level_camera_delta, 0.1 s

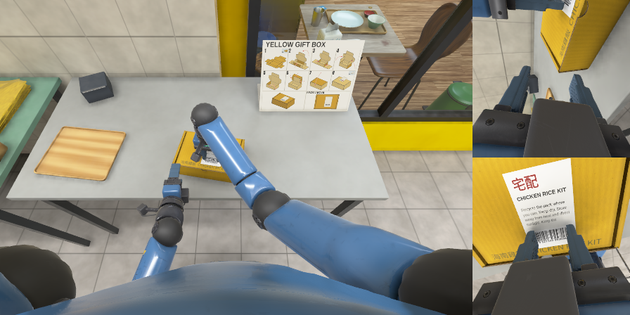R -90 715 431, 0 100 1, 98 0 -18, 44. L -201 685 340, -10 36 93, -6 93 -37, 60. Base. Camera 1593, 0 86 51, 100 0 0

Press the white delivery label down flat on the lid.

R506503529500500500500 L500500499 B500500500
